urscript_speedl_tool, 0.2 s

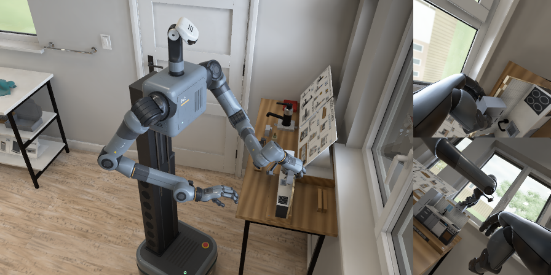R 120 1206 1116, 71 71 -1, 70 -71 -2, 63, tips 17 7 124, 27 86 125, 6 86 125, -16 86 121. L 422 1150 1237, 14 88 45, -96 3 26, 36, tips 17 -19 123, 26 -72 125, 6 -71 125, -13 -42 57. Base. Camera 2240, 1 61 80, 100 -2 0

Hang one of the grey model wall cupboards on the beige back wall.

speedl(in_tool([0.000, 0.000, 0.000, 0.00, 0.00, 0.00]), a=5) # right
rq_move(88) # right
set_thumb([0.000, 0.000, 0.000]) # right
set_index([0.000, 0.000, 0.000]) # right
set_middle([0.000, 0.000, 0.000]) # right
set_ring([0.000, 0.000, 0.000]) # right
speedl(in_tool([0.001, -0.019, 0.008, 0.01, -0.02, -0.01]), a=5) # left
rq_move(198) # left
set_thumb([0.000, 0.000, 0.000]) # left
set_index([0.000, 0.000, 0.000]) # left
set_middle([0.000, 0.000, 0.000]) # left
set_ring([0.000, 0.000, 0.000]) # left
set_base([0.000, 0.000, 0.00])
